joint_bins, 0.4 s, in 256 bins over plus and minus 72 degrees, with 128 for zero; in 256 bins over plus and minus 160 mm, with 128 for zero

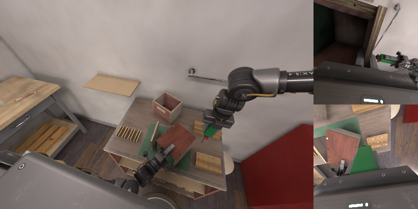R joints 107 17 -117 108 -64 8 -2, 491 -135 308, 1 1 -100, 1 -100 -1, 42. L joints 5 23 -78 100 48 0 -75, 416 24 161, 87 -49 0, 0 0 100, 11. Torso joints 909. Base. Camera 126 24 805, 66 21 -73, 30 -95 0

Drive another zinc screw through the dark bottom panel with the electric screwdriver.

114 135 119 128 136 111 120 73 128 128 128 127 128 129 128 0 130 128 128 128
